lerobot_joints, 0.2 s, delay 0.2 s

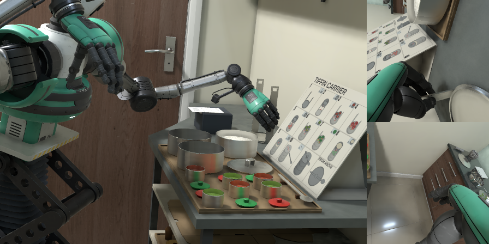R joints 118 100 -55 137 -81 102 -133, 326 -334 311, -1 0 -100, 98 -18 -1, 96, tips 15 -12 123, 21 106 124, 4 106 125, -13 107 122, -28 104 102. L joints 28 51 20 74 79 -74 -107, 568 570 60, 60 30 -74, -40 92 4, 0, tips 15 -39 124, 21 -53 125, 4 -53 125, -12 -51 121, -28 -51 110. Torso joints 185. Base. Camera 838 -1458 535, -26 94 -23, 95 29 8
{"right_j1.pos": 118.2, "right_j2.pos": 99.9, "right_j3.pos": -55.4, "right_j4.pos": 137.0, "right_j5.pos": -81.0, "right_j6.pos": 102.0, "right_j7.pos": -133.3, "right_grip.pos": 100, "right_thumb_x.pos": 15.0, "right_thumb_y.pos": -12.1, "right_thumb_z.pos": 123.1, "right_index_x.pos": 21.1, "right_index_y.pos": 105.7, "right_index_z.pos": 124.2, "right_middle_x.pos": 4.0, "right_middle_y.pos": 106.3, "right_middle_z.pos": 125.3, "right_ring_x.pos": -12.5, "right_ring_y.pos": 106.7, "right_ring_z.pos": 121.6, "right_little_x.pos": -28.1, "right_little_y.pos": 104.4, "right_little_z.pos": 102.2, "left_j1.pos": 27.8, "left_j2.pos": 50.8, "left_j3.pos": 19.5, "left_j4.pos": 73.6, "left_j5.pos": 78.7, "left_j6.pos": -73.7, "left_j7.pos": -107.4, "left_grip.pos": 0, "left_thumb_x.pos": 15.3, "left_thumb_y.pos": -39.4, "left_thumb_z.pos": 123.7, "left_index_x.pos": 20.6, "left_index_y.pos": -53.5, "left_index_z.pos": 124.8, "left_middle_x.pos": 3.9, "left_middle_y.pos": -52.6, "left_middle_z.pos": 124.6, "left_ring_x.pos": -12.1, "left_ring_y.pos": -50.6, "left_ring_z.pos": 121.4, "left_little_x.pos": -28.0, "left_little_y.pos": -50.8, "left_little_z.pos": 109.6, "t1.pos": 185.1, "forward.pos": 0.0, "left.pos": 0.0, "turn_left.pos": 0.0}

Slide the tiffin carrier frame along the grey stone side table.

{"right_j1.pos": 118.2, "right_j2.pos": 99.9, "right_j3.pos": -55.5, "right_j4.pos": 136.9, "right_j5.pos": -81.0, "right_j6.pos": 102.0, "right_j7.pos": -133.4, "right_grip.pos": 100, "right_thumb_x.pos": 14.9, "right_thumb_y.pos": -12.0, "right_thumb_z.pos": 123.1, "right_index_x.pos": 21.1, "right_index_y.pos": 105.6, "right_index_z.pos": 124.3, "right_middle_x.pos": 3.9, "right_middle_y.pos": 106.3, "right_middle_z.pos": 125.3, "right_ring_x.pos": -12.6, "right_ring_y.pos": 106.7, "right_ring_z.pos": 121.6, "right_little_x.pos": -28.2, "right_little_y.pos": 104.3, "right_little_z.pos": 102.2, "left_j1.pos": 31.5, "left_j2.pos": 49.3, "left_j3.pos": 14.8, "left_j4.pos": 74.1, "left_j5.pos": 78.1, "left_j6.pos": -73.9, "left_j7.pos": -107.2, "left_grip.pos": 0, "left_thumb_x.pos": 16.1, "left_thumb_y.pos": -52.0, "left_thumb_z.pos": 118.9, "left_index_x.pos": 20.1, "left_index_y.pos": -46.5, "left_index_z.pos": 122.5, "left_middle_x.pos": 4.7, "left_middle_y.pos": -50.7, "left_middle_z.pos": 123.6, "left_ring_x.pos": -12.7, "left_ring_y.pos": -50.7, "left_ring_z.pos": 121.4, "left_little_x.pos": -28.0, "left_little_y.pos": -50.8, "left_little_z.pos": 109.6, "t1.pos": 185.1, "forward.pos": 0.0, "left.pos": 0.1, "turn_left.pos": 0.0}
